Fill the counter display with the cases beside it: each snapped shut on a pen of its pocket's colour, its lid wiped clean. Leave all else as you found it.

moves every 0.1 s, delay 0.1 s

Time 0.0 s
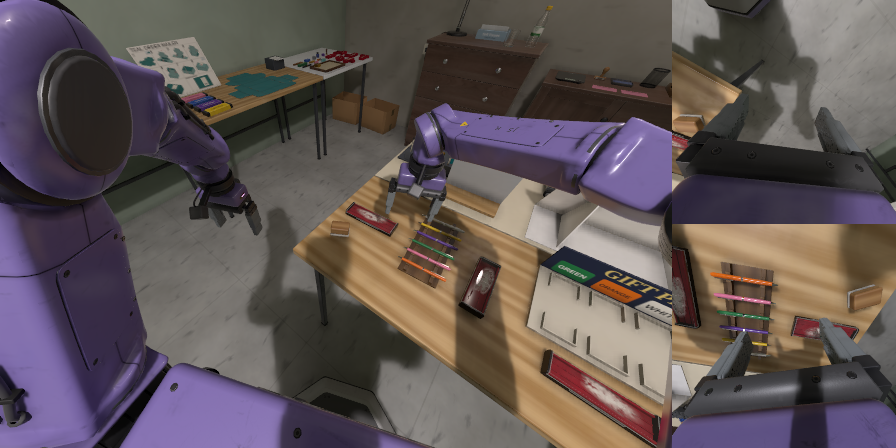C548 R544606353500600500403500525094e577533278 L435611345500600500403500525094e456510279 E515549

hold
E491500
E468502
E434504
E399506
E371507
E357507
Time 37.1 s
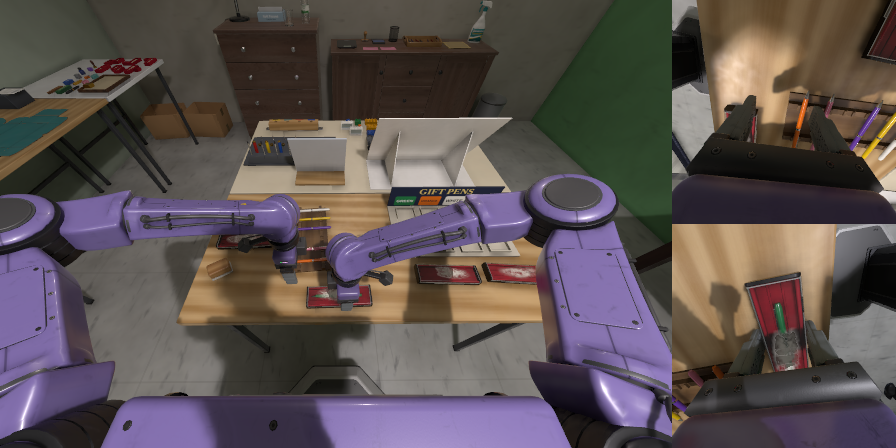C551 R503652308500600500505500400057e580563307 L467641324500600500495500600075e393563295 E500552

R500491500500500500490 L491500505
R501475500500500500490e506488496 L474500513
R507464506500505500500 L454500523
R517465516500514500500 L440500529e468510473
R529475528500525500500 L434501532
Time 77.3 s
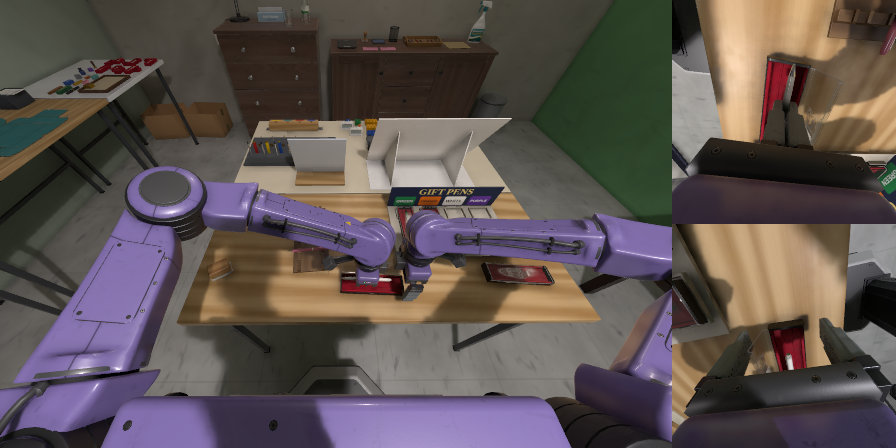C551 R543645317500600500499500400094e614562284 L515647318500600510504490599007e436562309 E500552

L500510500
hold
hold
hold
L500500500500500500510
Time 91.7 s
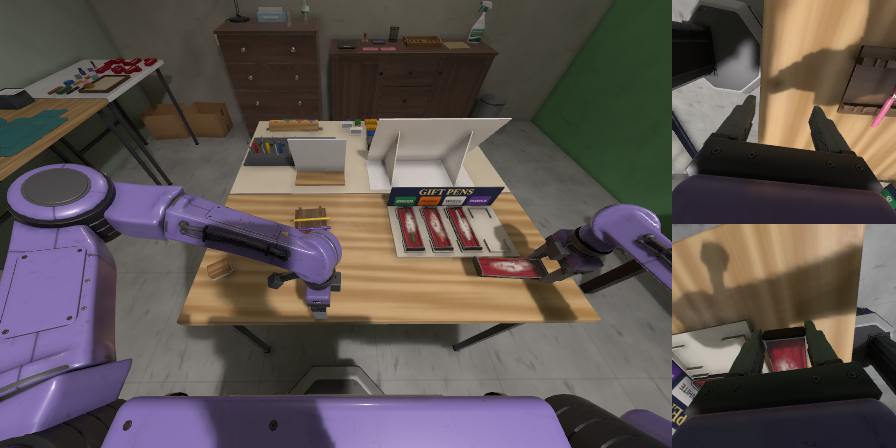C551 R632640323501600507497507400056e631581236 L488642303500600500501500600075e410557303 E500552

R418500493500499501500 L503501514
R418501493 L503501514
R417501493499499501500 L503501514
R418500493499498501500 L502501513500499500500
R418500493 L502501512
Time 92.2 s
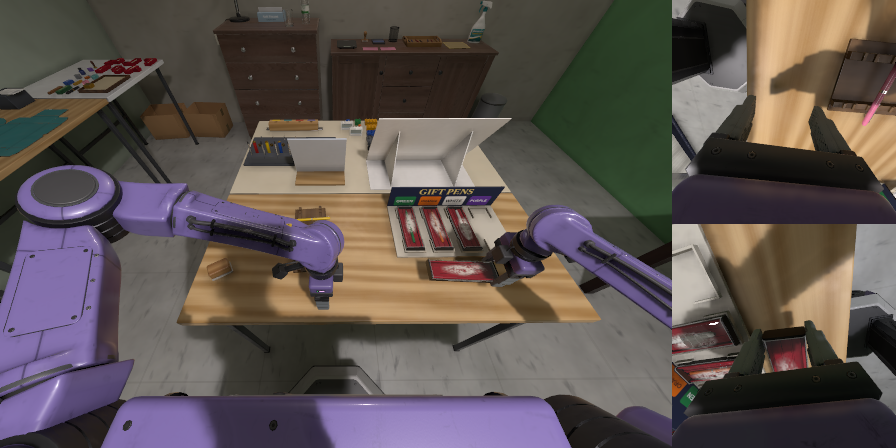C551 R598640321501600507498507400056e632579239 L489642309500600500500500600075e411558304 E500552

R418500493 L502501511
R417501493500499501500 L502501510
R417500493e483476562 L501501509e499504501
R419501493500499501500 L501501508e499504501
R425504493500498501500 L501500506e500504501
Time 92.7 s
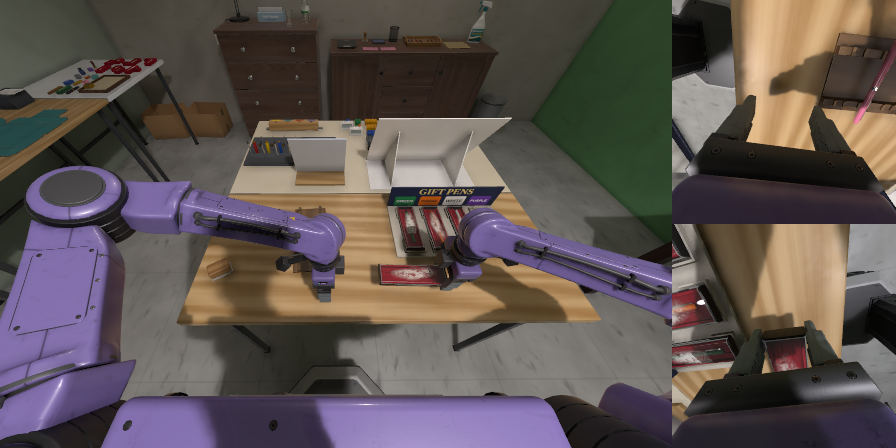C551 R564640318501600507500507400056e628569259 L490643313500600500500500600075e412559304 E500552

R435510493 L501500505
R454518495 L501500504
R472526496 L503501503
R488530498 L517504502499500500500
R496529499 L532508501498500500500
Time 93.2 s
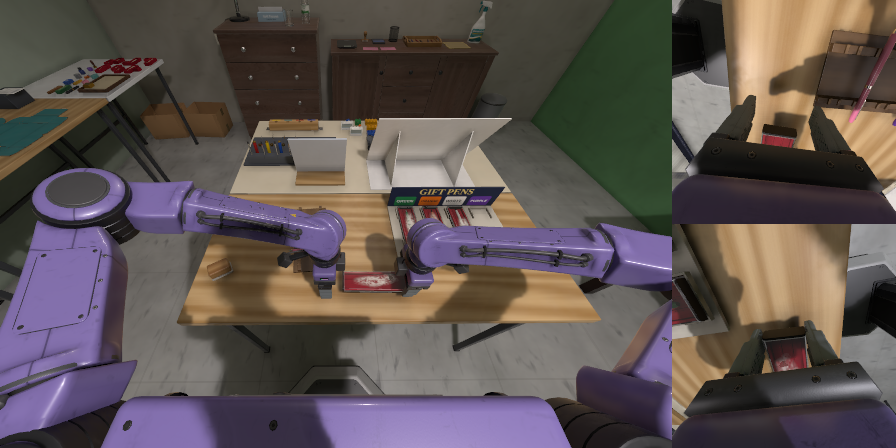C551 R543646315501600507501507400056e617564281 L491643315500600500500500600075e412560304 E500552

R499520500 L542513500e540511512
L541517500498500500500e541517511
Re502505499 L529520499
L515521500
L505515500
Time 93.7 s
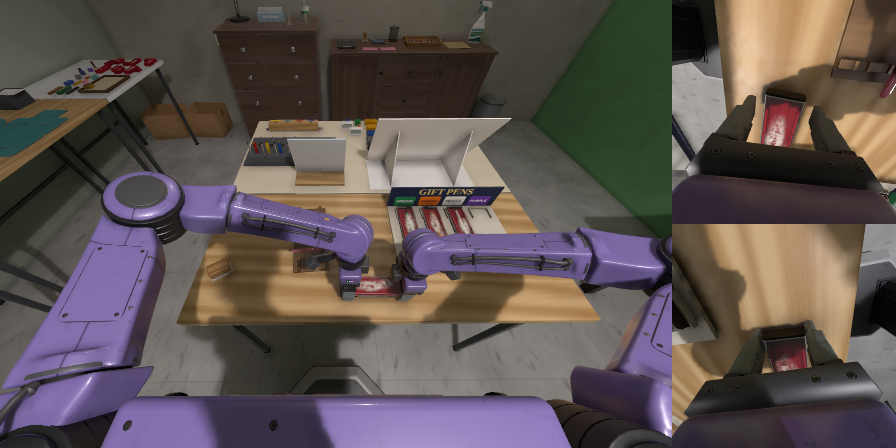C551 R542653315500600507501507400056e615567284 L505649315500600497500503600075e426565309 E500552

R500501500 L501508500
hold
hold
hold
L500500501500500500460
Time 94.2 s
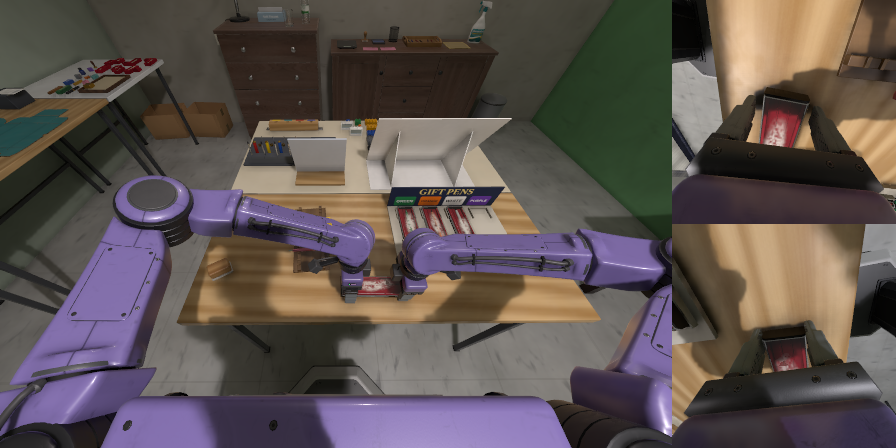C551 R542653315500600507501507400056e615568284 L506652315500600497500503600075e428567309 E500552

L500500500500500500460
L500500500500500500460
L500500500500499500490
L500500500499500500490
L500499500496500500490
L500498500491500500500
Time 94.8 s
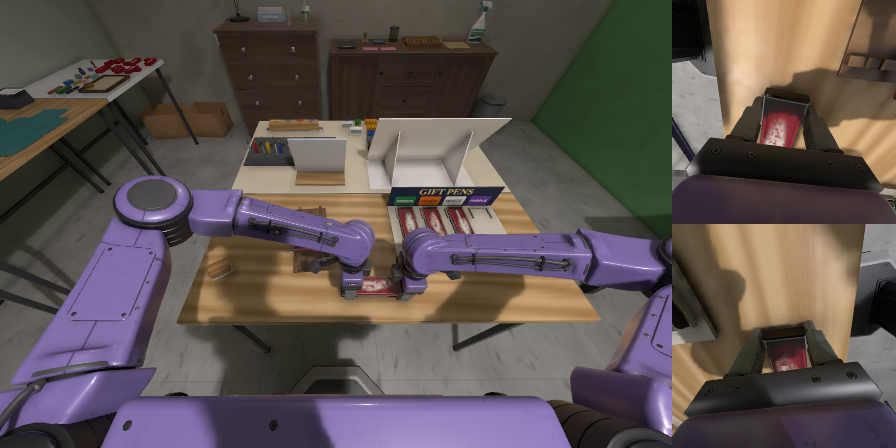C551 R542653315500600506501506400056e615568284 L506652315500600497500503600055e428567309 E500552

L500497500486499500500
L500496499481499500500
L500495500479499499500
L500496500481499500500
L500497500487499500500
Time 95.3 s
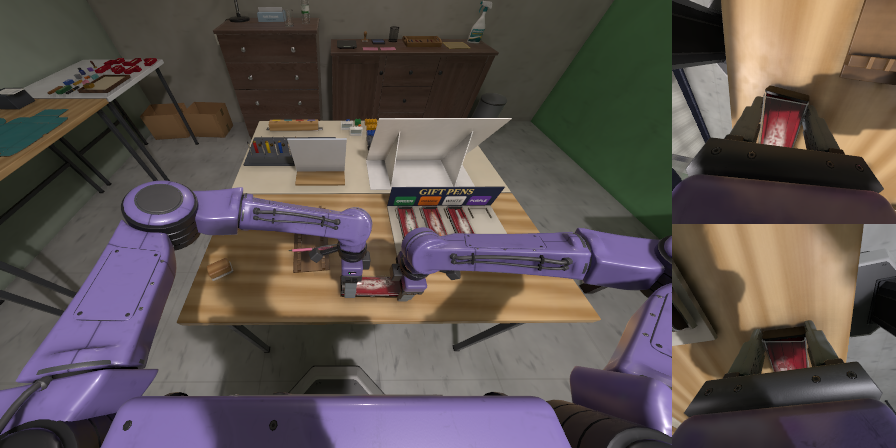C551 R542653315500600506501506400057e615568284 L506651315500597477500523597056e429570310 E500552

hold
hold
L500500500
hold
R500501500501500500537 L500500500499499500518
hold
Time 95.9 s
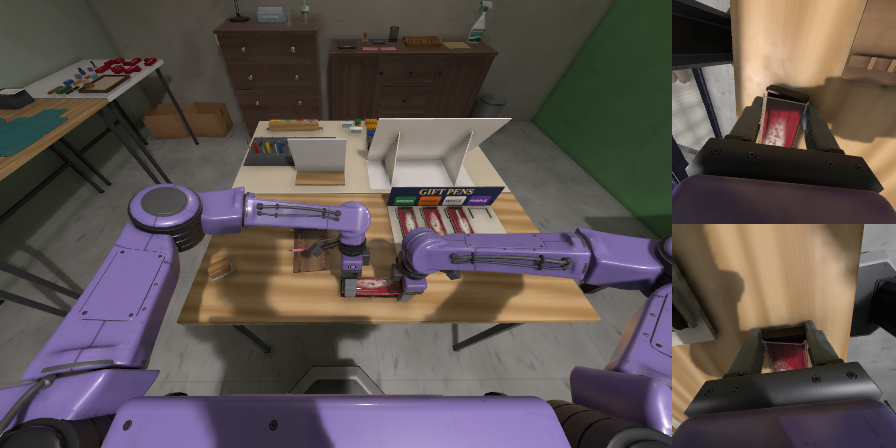C551 R542653315500600506501506400057e615568284 L506650315500595469500531595056e430571310 E500552

hold
hold
R500498500 L501500500501500500500
R501492502499500500500 L504500499508500500500e500498500
R502484504497500500500 L509499499518500500500e500488499
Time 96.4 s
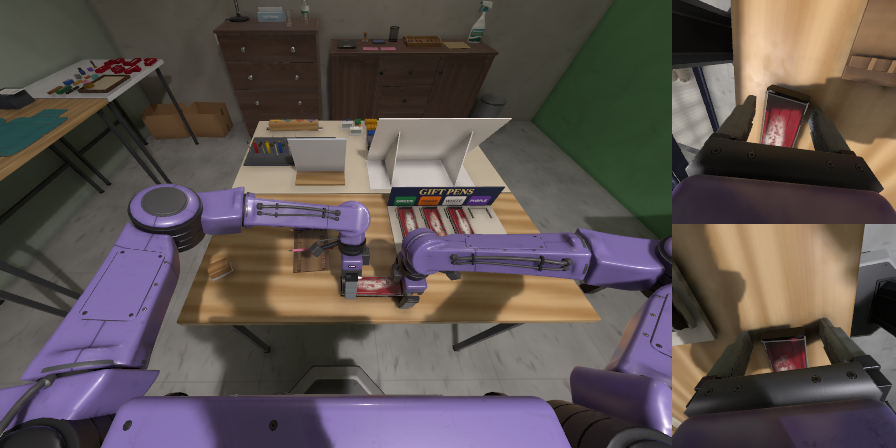C551 R542652315500600506501506400094e615567284 L507650315500596471499529596074e430571310 E500552

R502479505495501500500 L514498498529501500500e508479499
R502479504495501500500 L517496498537501500500e517467497
R501485503496501500500 L518496498541501500500e527465496
R501493501 L518495498541500499500e536465493
L516495499539500499500e544468490
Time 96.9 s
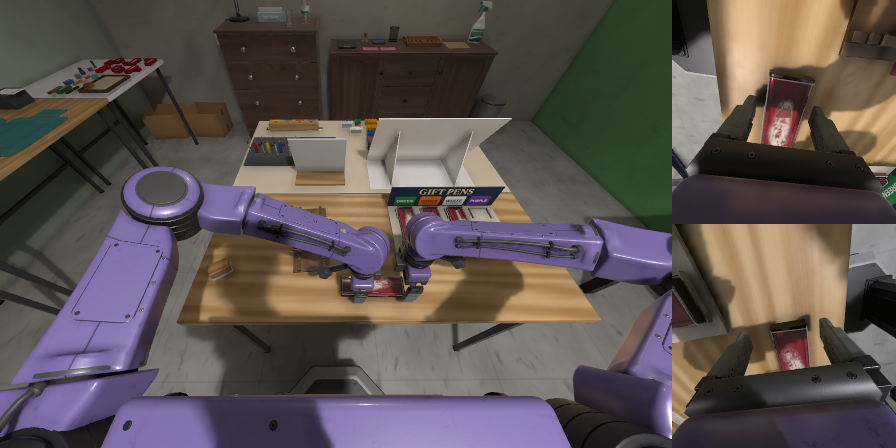C551 R543646317500600500500500400094e615564284 L513649315499598521500479598074e438560309 E500552

L514495500534500499500e545473488
L509496504523500499500e531485491
L504497508
L501495509
L499492507
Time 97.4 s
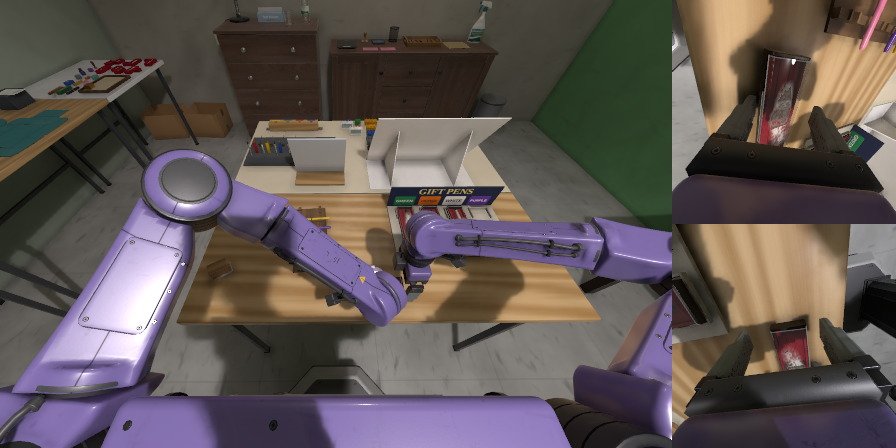C551 R543645317500600500500500400094e615564284 L517648316500587550499450587074e449553306 E500552

L500487505
L500484504
L500482506
L500482508
L500483513497500500500e488497501
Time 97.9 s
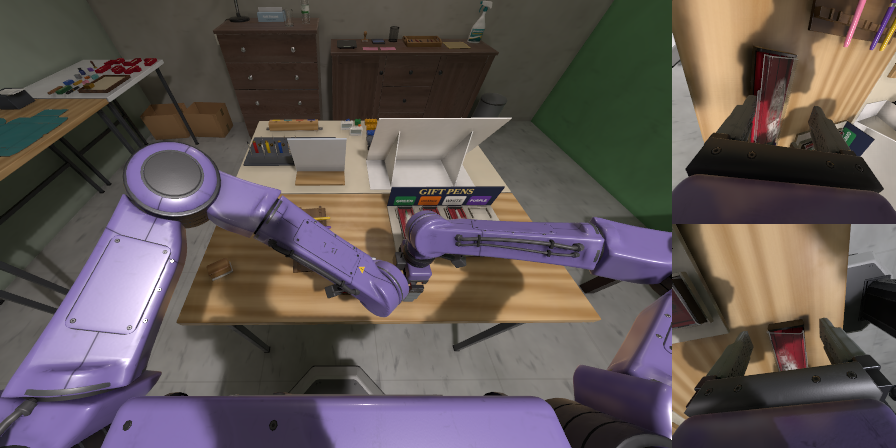C551 R543645317500600500500500400094e615564283 L517642319500587550499450587074e447550305 E500552

L500484516494500500500e484502503
L500488522488500501500e480509506
L500492526483500501500e481515507
L500497531478500500500e483522508
L499499532474500500500e488527508
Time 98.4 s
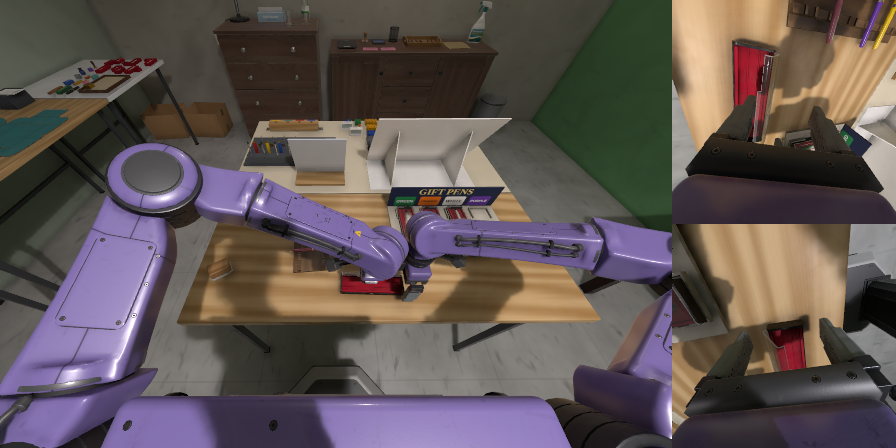C551 R543645317500600500500500400094e615564284 L517636328499594533500467594074e439553307 E500552

L495495525473500499500e490522506
L488489518475500499500e489516504
L471489521483499499500e478509502
L454496530491497500500e468509501
L442502540497496500500e460509499
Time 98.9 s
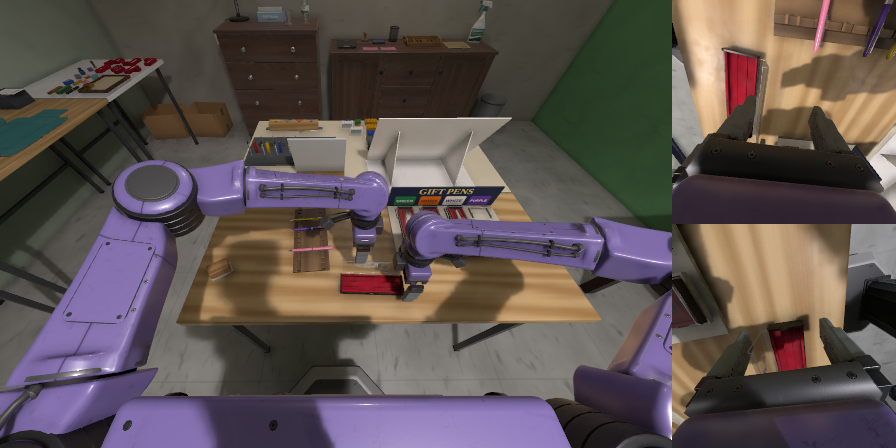C551 R543645317500600500500500400094e615564283 L511633337500600503499497600074e435559309 E500552

L437505544499496500500e460509497
L436505545499496500500e464510496
L438505544499496500500e468510495
L443505539499497501500e474511495
L451506534499497501500
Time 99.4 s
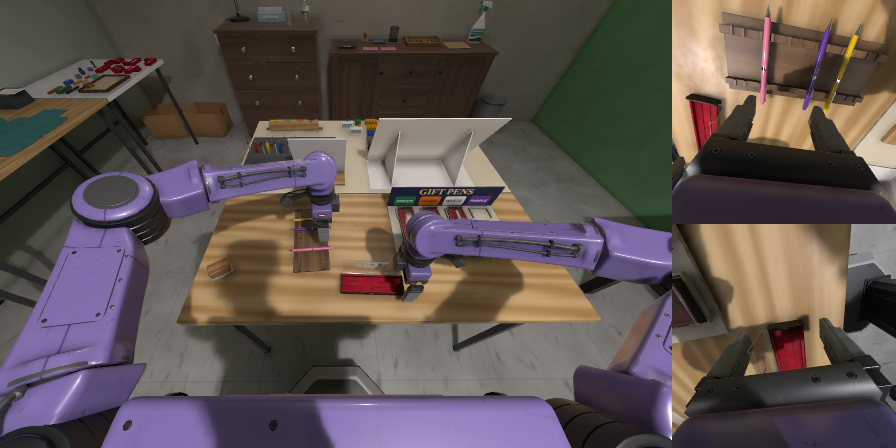C551 R543645317500600500500500400094e615564283 L485635355501600501493499600074e419564307 E500552

R500500500 L465507524
L479508515
L491506507
hold
L499501500
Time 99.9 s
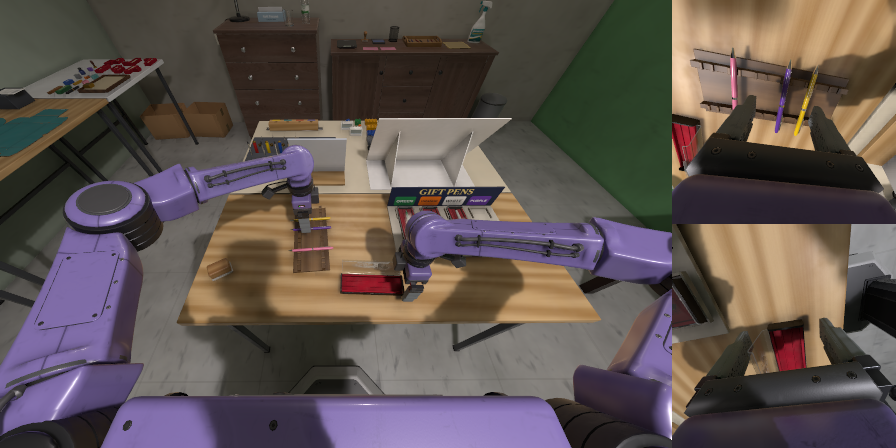C551 R543645317500600500500500400094e615564283 L473638364500600500491500600074e414567306 E500552

hold
hold
L500507499500500500460
L501514499500500500460
L501521498500500500462
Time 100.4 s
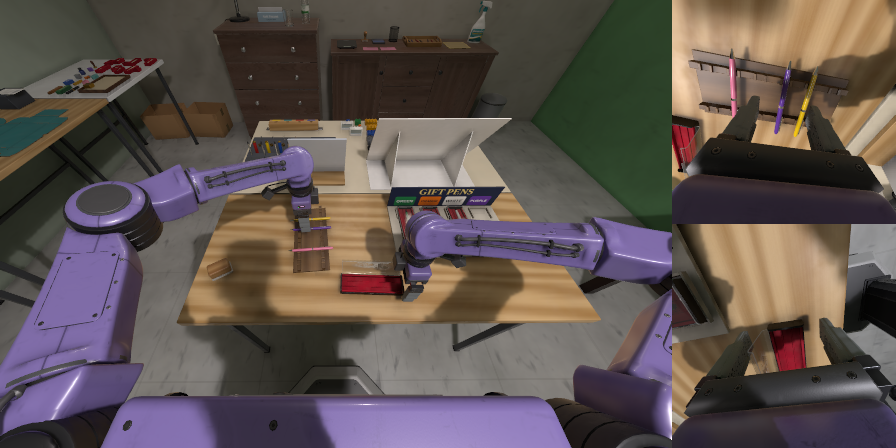C551 R543645317500600500500500400094e615564283 L473639363500600500491500600051e414567306 E500552

L501522498
L501521498
L501519498
L501513498
L500507499
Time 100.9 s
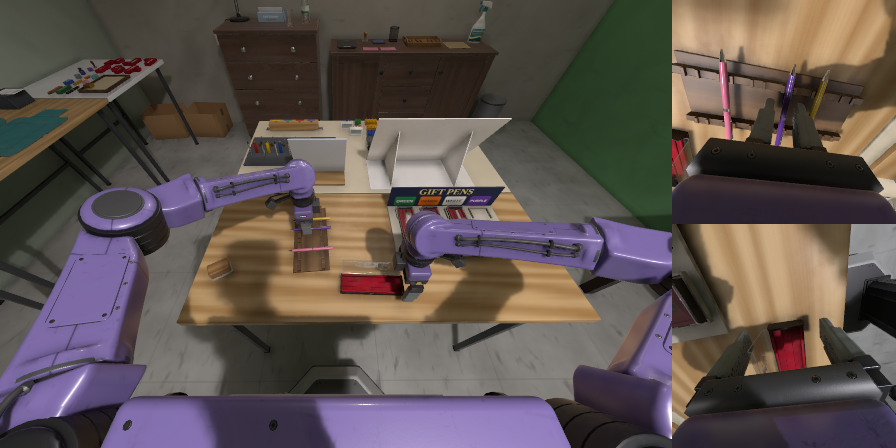C551 R543645317500600500500500400094e615564283 L473648363500600500491500600028e415571307 E500552

hold
hold
hold
L500500500500500500472
hold
hold
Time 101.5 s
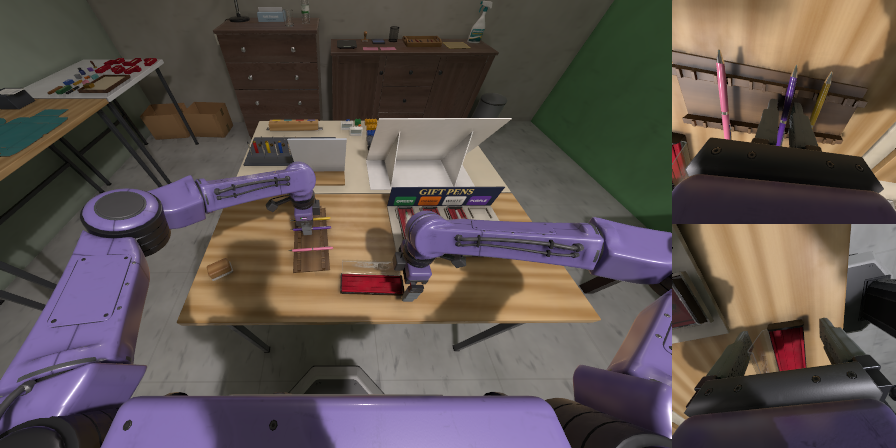C551 R543645317500600500500500400094e615564283 L473649363500600500491500600008e415571307 E500552

hold
L500491499e497499499
L500474499e496489498
L507459492500501499500e493481496
L518454478e496474496
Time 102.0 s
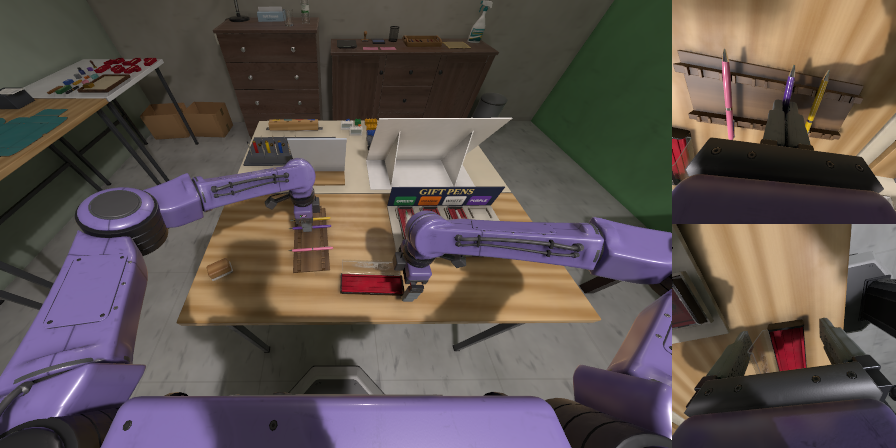C551 R543645317500600500500500400094e615564283 L473644362500600500491500600007e414570306 E500552

L532464460500503500500e501475497
L542479448500504501500e507480499
L548492442499505500500e515485502
L550499439499504500500e519488503
L551501438499504500500e525490504
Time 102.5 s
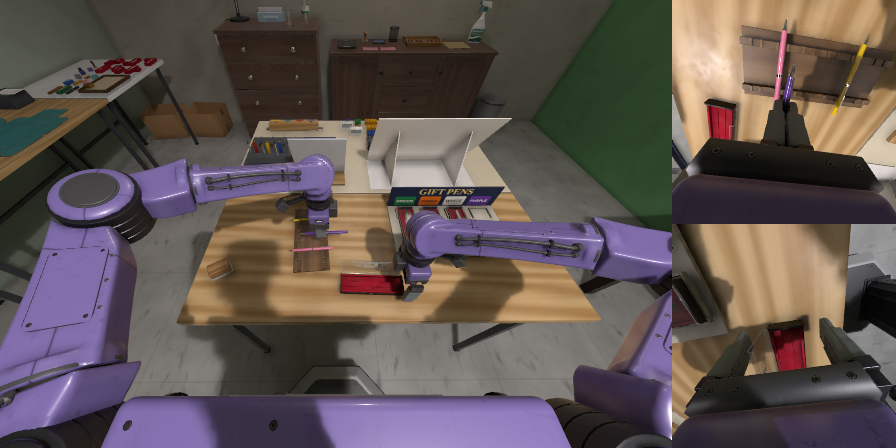C551 R543645317500600500500500400094e615564283 L490633342500600500496500600007e416560306 E500552

L550501438500504500500e529490504
L548504443499504500500e533495505
L542510451499503499500
L536518464501502499500
L530526478505501499500
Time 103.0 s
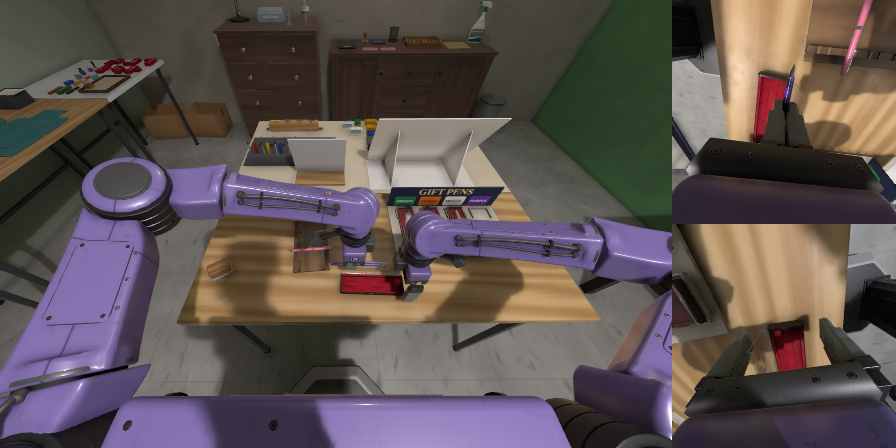C551 R543645317500600500500500400094e615564284 L508635321500600500501500600007e427558308 E500552

L525530490508501499500
L519530497509500499500e525512502
L514527499507500499500e517514502
L507524500
L503518500
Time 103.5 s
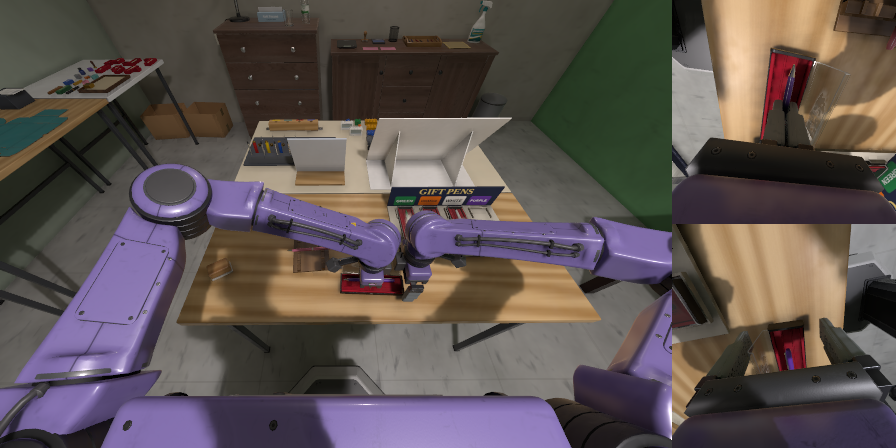C551 R543645317500600500500500400094e615564283 L517647317500600510501490600007e438561309 E500552

hold
hold
hold
hold
L500500500500500500510
L500500500500500500507
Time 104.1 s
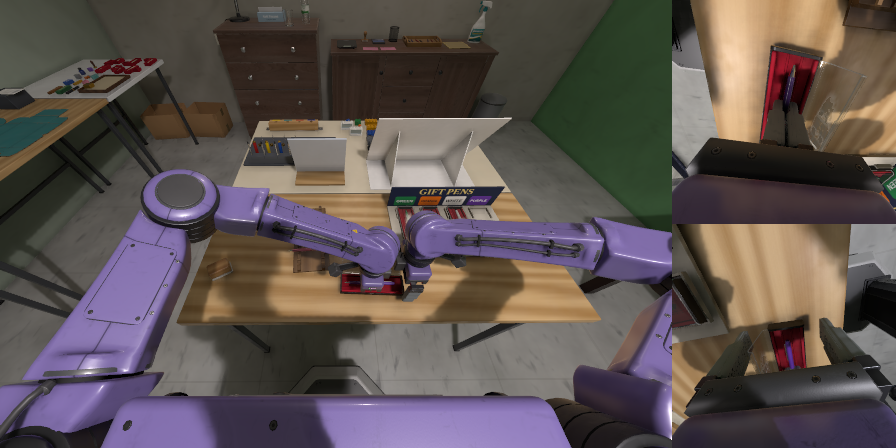C551 R543645317500600500500500400094e615564283 L518651317501599510501490599007e440564309 E500552

hold
hold
L498493499
L495482496499499500500
R500497497 L482474490498499500500e478484498
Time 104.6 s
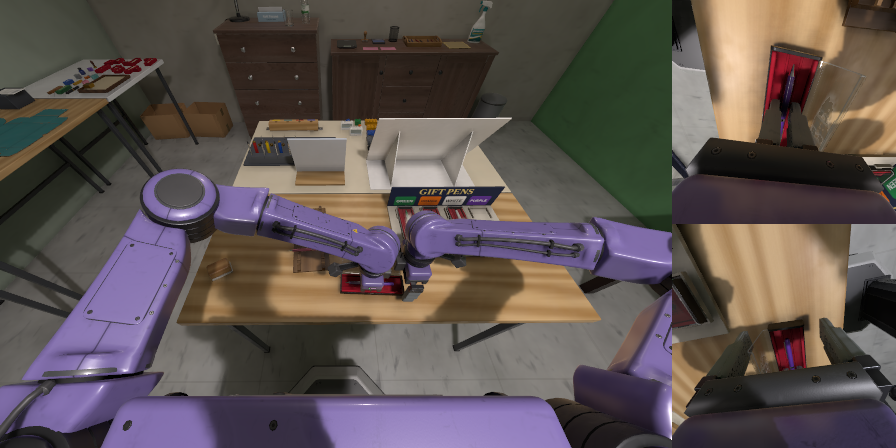C551 R543645317500600500500500400094e615564283 L518650317501599510502490599014e440564309 E500552

R499491493 L462474482495499501500e460482496
R498488485 L446481473493500501500e446484493
R498489478 L439489464493500500500e442486489
R492493472497500500500 L445496462494500500500e448492488
R483498471493500500500 L456499466e458495489
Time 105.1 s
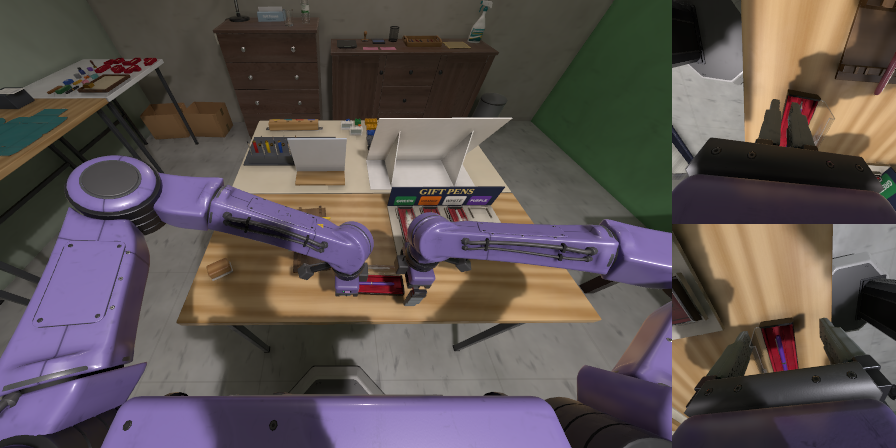C551 R543642312500600500500500400094e617563281 L501641307501600504501496600014e424556307 E500552

R472501473488500501500 L470500477497500501500
R464503477485500501500 L483501488
R465506482485500500500
R473509488489500500500
R485513493493500500500
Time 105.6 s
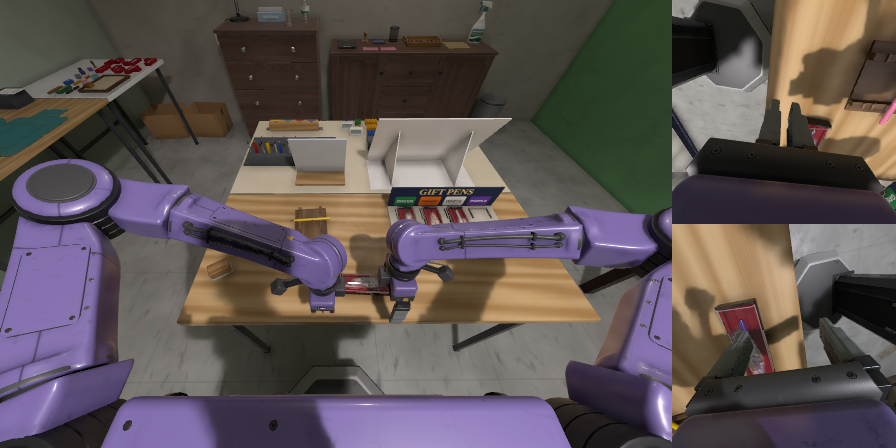C551 R531643302500599483500483401094e609561290 L491641299501600500501500600014e412555303 E500552

R494516497
R499516499
R500513499
R500505499e502506500
R501492499e503499497
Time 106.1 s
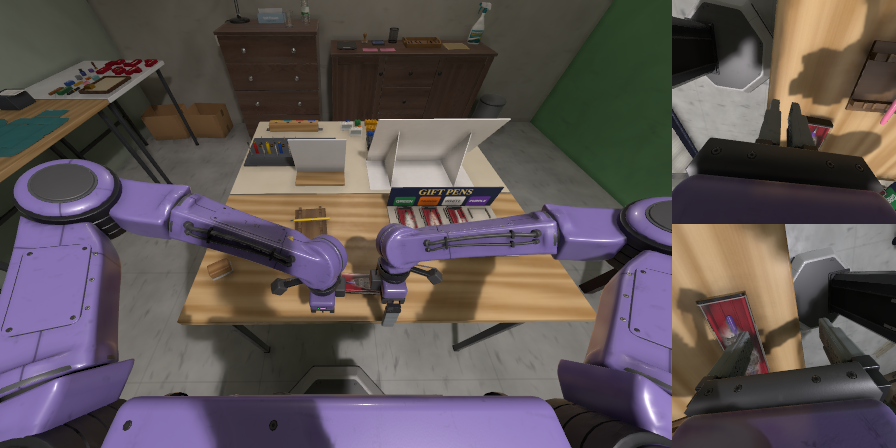C551 R528647302500598482500482402093e604562295 L490641300500600501501499600014e412556305 E500552

R499487509501500500500e501497498
R497491527508500500500
R494502540514500500500
R494513545516500500500 L500499499
R495521536513500500500
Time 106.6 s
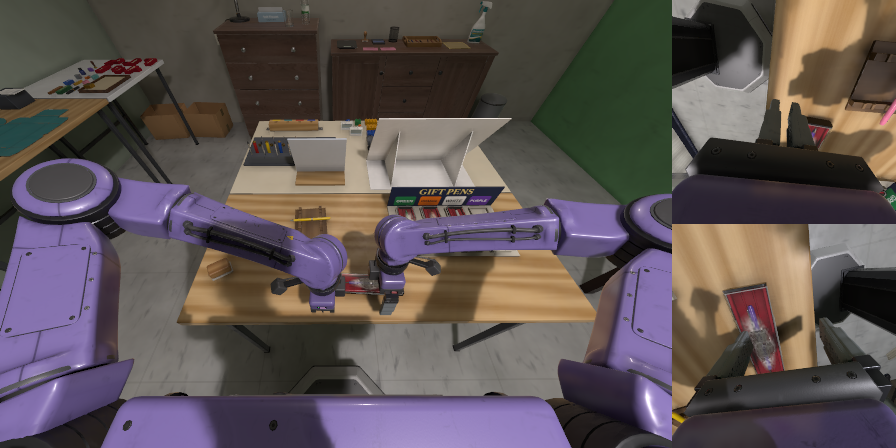C551 R526645311500600493500493400094e602561295 L491641300500600500501500600014e412555304 E500552

R497525522e493514508
R499522508
R500514501
hold
hold
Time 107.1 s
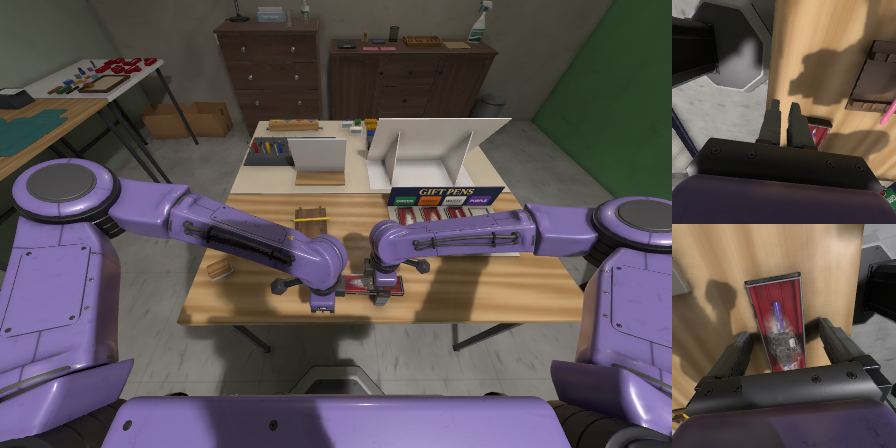C551 R526653317500600499500499400094e600565297 L491641299500600500501500600014e412555303 E500552

hold
R500500500501500500460 L500500500500500500540
R500500500501500500460 L500500500500500500540
R500500500500500500460 L500500500500500500540
R500500500500500500460 L500500500500500500522
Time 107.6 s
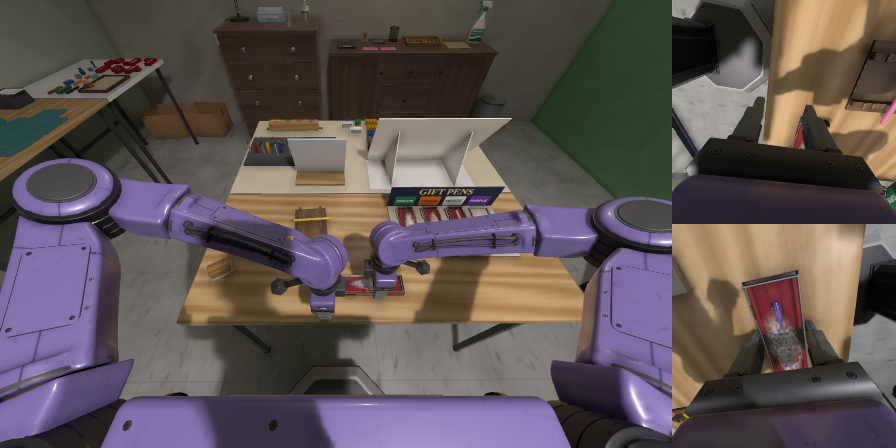C551 R526653316500600500500500400057e600565297 L491641299500600500501500600054e412555303 E500552

R500500500500500500490
R500500500500500500490
R500500500500500500490
hold
R500497500 L498498501
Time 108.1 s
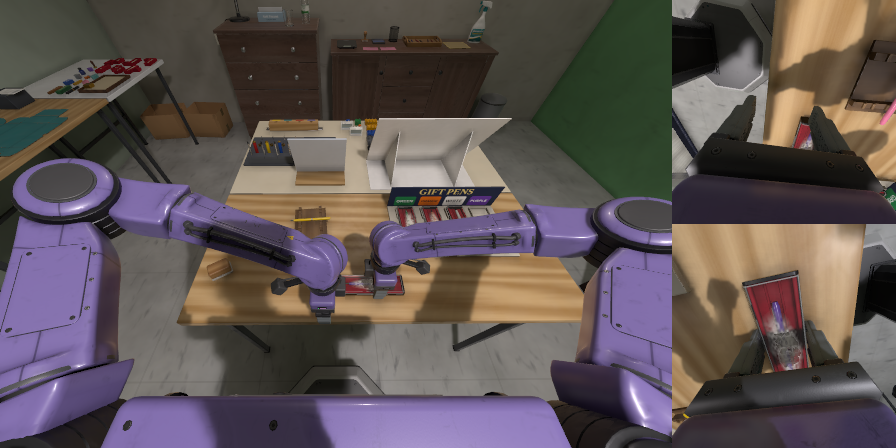C551 R526653317500600500500500400056e600565297 L491641299500600500501500600075e412555303 E500552

R501482500 L492491506500498500500
R505466502500502500500 L482483514500496500500
R522462510500510500500e521483479 L465484527500492500500e463496482
R541469519500519500500e532491470 L451490537500488500500e452503476
R559482527499527500500e538500464 L441497545500486500500e448509472
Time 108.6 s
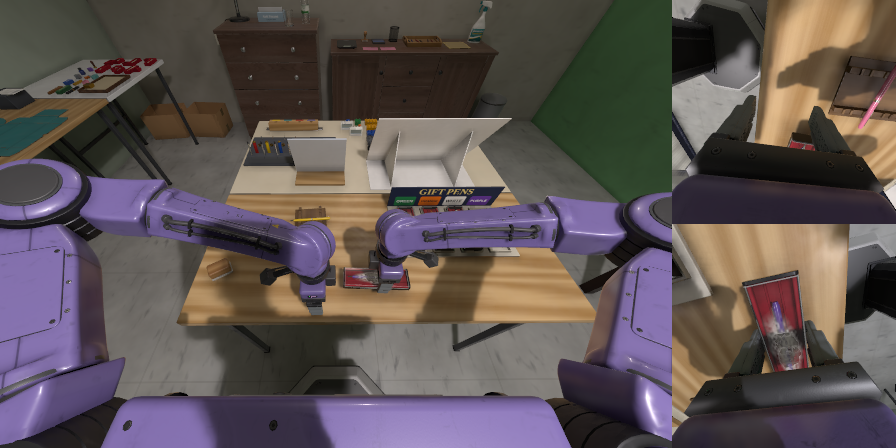C551 R530643318500600500494500400056e603560295 L483637305501600500495500600075e407553301 E500552

R568492532499531500500e536504462 L437499547500485501500e452511471
R572498533500533500500e531506464 L434498543500484501500
R573500533500533499500e526510468 L430495536500483501500
R574501533500533499500e521510472 L427491524500482501500
R574500534500533499500 L425487512500482501500
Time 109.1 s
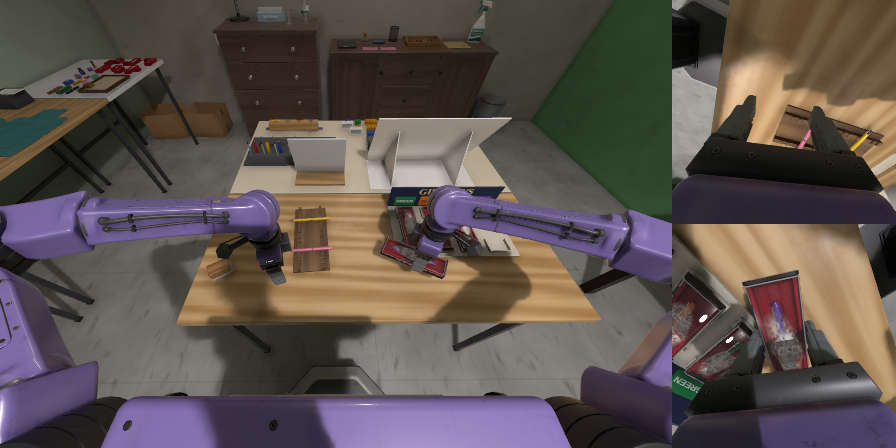C551 R557640332499600500451499413056e618562279 L456635322501600500472500596075e385558287 E500552

R574501534500534499500 L426482496500481501500
R574501533500534499500 L428478482500482501500
R574500533501533499500 L432476471500482501500
R574500533501533499500 L437476466499483500500
R574500534501533499500e498505505 L446479468499485501500
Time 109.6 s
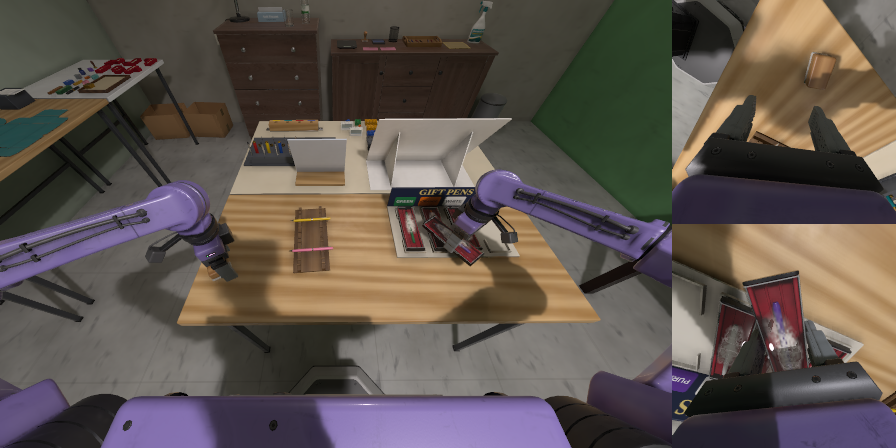C551 R588640346499600500416499446056e623565272 L426627318501600501448500585075e368563261 E500552

R573501533500533499500 L458483474499488501500
R568501531500531499500 L474490484
R561502528500528499500
R548506523501522499500
R536511517501515499500 L499500500
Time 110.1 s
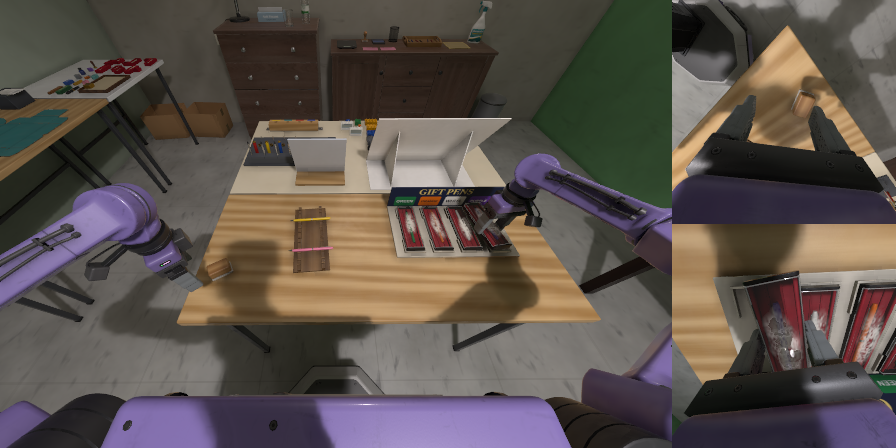C551 R617640359499600499401499488056e620565277 L412622310500600500437500578075e363576242 E500552

R521515510501509499500
R510515505
R503511501
hold
hold
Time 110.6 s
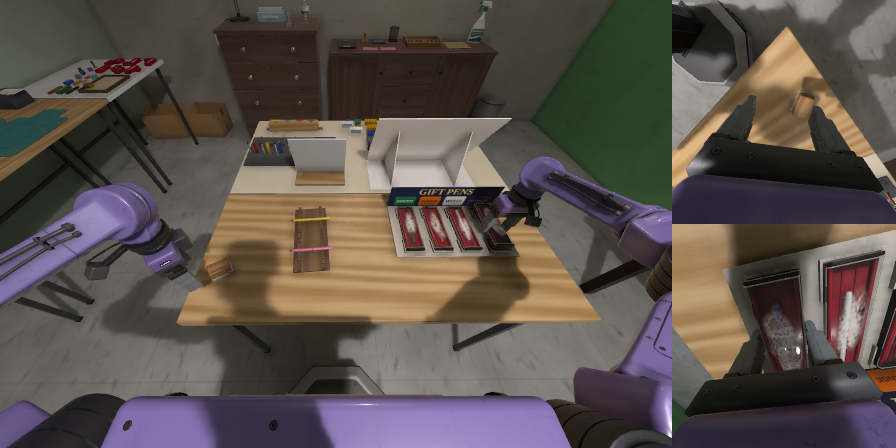C551 R624646362500600500400500499056e617568282 L412622310500600500437500578075e363575242 E500552

hold
R499504500
R499509500500499500500
R500512500
R500512500
hold
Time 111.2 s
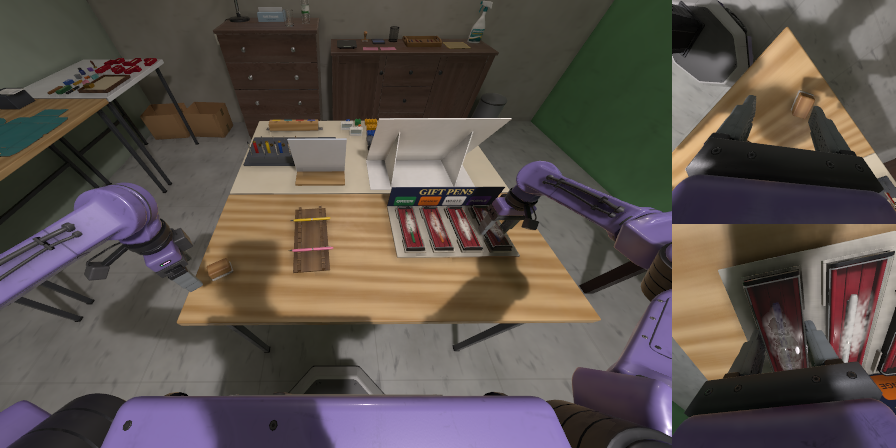C551 R624649362500600500400500498056e617569282 L412622310500600500437500578075e363575242 E500552

R500504500
hold
hold
R500501500500500500519
hold
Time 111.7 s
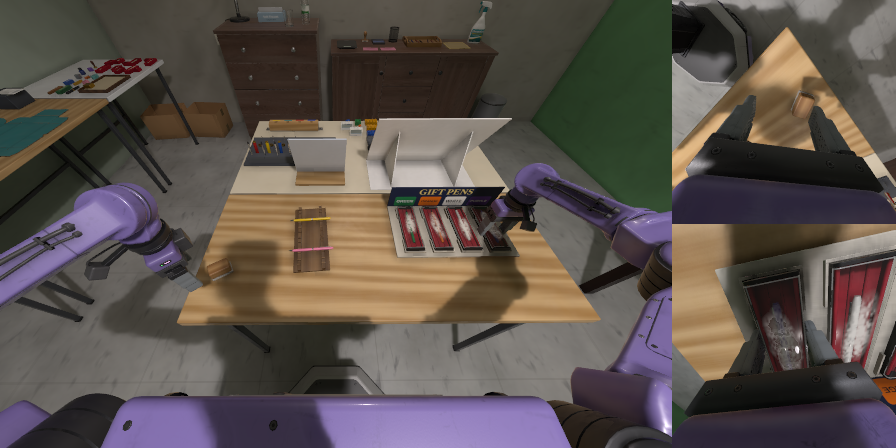C551 R624650362500600500400500498074e616569283 L412622310500600500438500578075e363575242 E500552

hold
hold
R500497500
R500482500
R497466500500499500500e504489493 L499499500
R484453500500495500500e505485490
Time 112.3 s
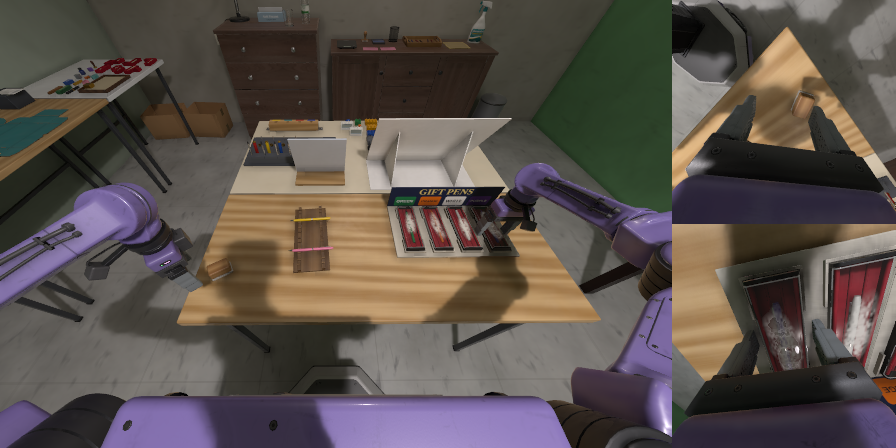C551 R624649362500600500400500498075e616569283 L412622310500600500437500578075e363575242 E500552

R466453498500490500500e504483491 L499499499
R447464498500484500500e501485495
R433479497499479500500e497488501
R425490497499477500500e493491507
R423493497499476500500e489492513
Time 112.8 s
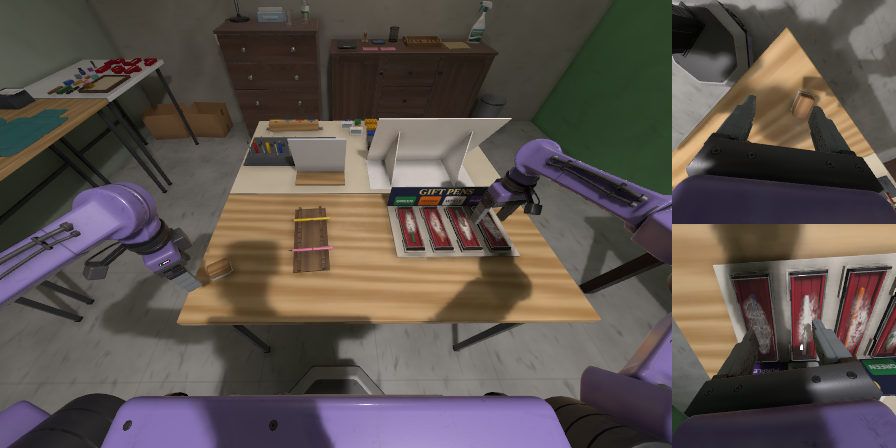C551 R609632362500600501402500482075e618562280 L412621310500600500438500578075e363576242 E500552

R423494497500476501500
R423493497500476501500
R423493496500476501500
R424493496500477500500e476492523
R424494496500477500500e473494525
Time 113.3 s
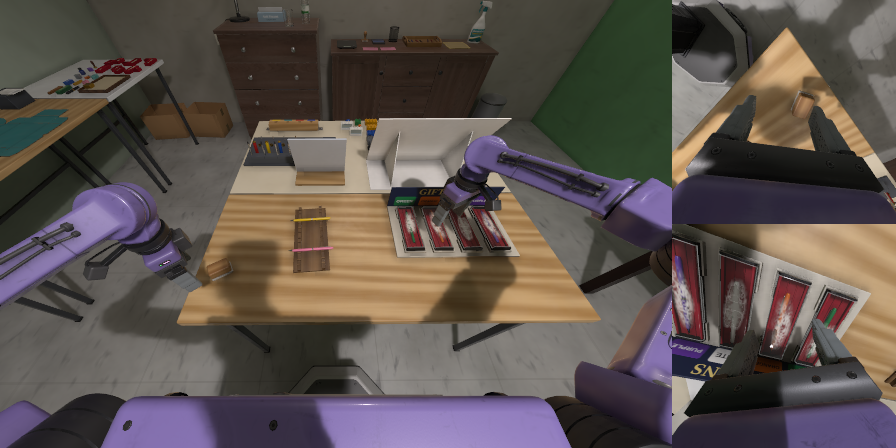C551 R576630360500600500414500449075e612558286 L412621310500600500437500578075e363576242 E500552

R424494497500477501500e469496527
R424493497500476501500e465495527
R423493497500476501500e462496526
R423493496500476500500e458498526
R424493497500477500500
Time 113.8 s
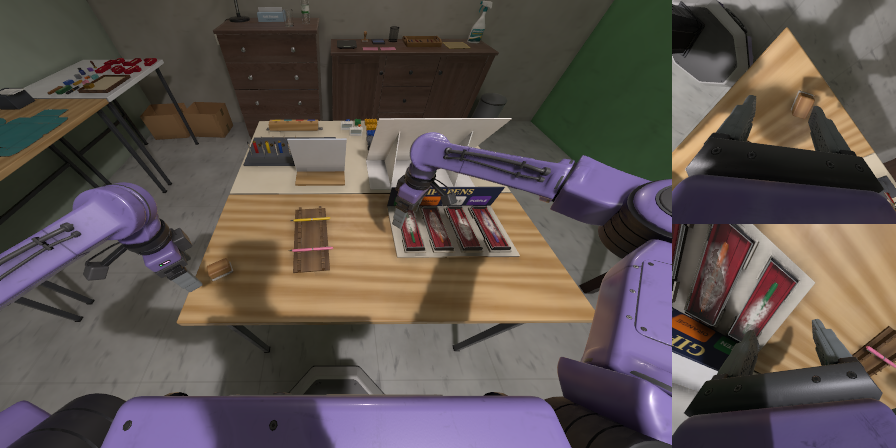C551 R544627359500600500436500423075e598556297 L412621310500600500437500578075e363576242 E500552

R424493497500477501500
R424494497500477501500e448502521
R424494497500477501500e445504518
R424493497500476501500e443507515
R424493497501476500500e439507511
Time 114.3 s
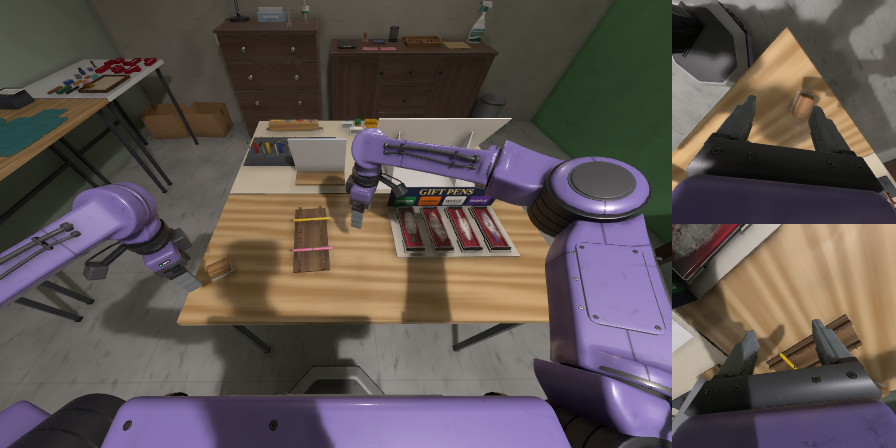C551 R512624357500600500466500406075e577555306 L412621310500600500437500578075e363576242 E500552

R425493497501477501500e437508507
R431494497501479500500e439510502
R442495498500482501500
R463497498
hold
